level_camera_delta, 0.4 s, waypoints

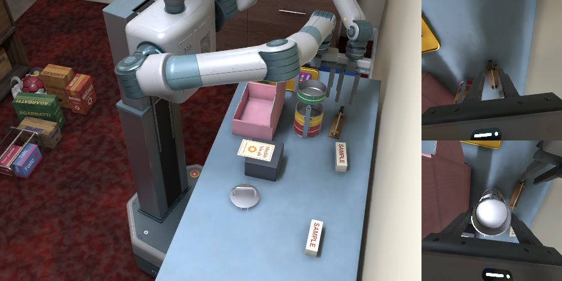R 312 1144 1335, -3 100 -9, 96 0 -27, 99. L 454 1253 1405, -13 93 -34, 93 0 -36, 40. Base. Camera 1325, -3 72 69, 100 4 0

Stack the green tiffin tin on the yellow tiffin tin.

R499521497510500498490 L500500500 B500500500
